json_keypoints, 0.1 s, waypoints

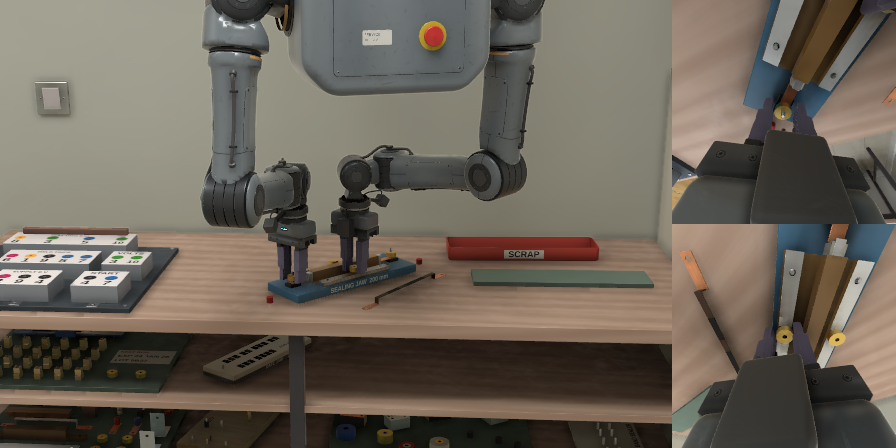R 333 -32 48, 1 0 -100, 74 67 1, 26. L 308 111 47, 0 0 -100, -78 -62 0, 31. Base. Camera -1661 488 713, 94 -23 -27, -24 -97 -1
{"right": {"points": [332.4, -32.1, 167.6, 315.9, -47.5, 47.4, 350.5, -16.5, 47.7]}, "left": {"points": [307.5, 110.5, 166.7, 287.6, 94.8, 46.6, 327.8, 126.7, 46.8]}, "base": [0.0, 0.0, 0.000]}

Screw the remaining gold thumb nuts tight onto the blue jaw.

{"right": {"points": [333.0, -31.8, 168.0, 325.5, -53.1, 47.9, 341.9, -9.6, 48.2]}, "left": {"points": [307.8, 110.4, 166.9, 297.2, 87.4, 46.9, 318.6, 134.0, 47.0]}, "base": [0.4, 0.1, 0.000]}
